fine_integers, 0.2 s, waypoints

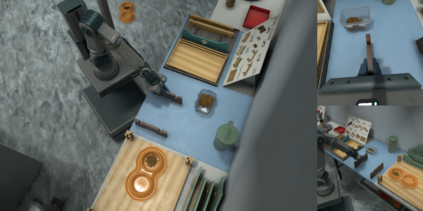R 464 195 78, 51 30 -80, 51 -86 0, 13. Base. Camera 1022 -195 1502, -34 20 -92, 57 82 -4
46435,19464,7762,-27346,-7490,-9007,1345,0,0,0

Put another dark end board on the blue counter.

46449,19482,6869,-27361,-7480,-9043,47,0,3,1
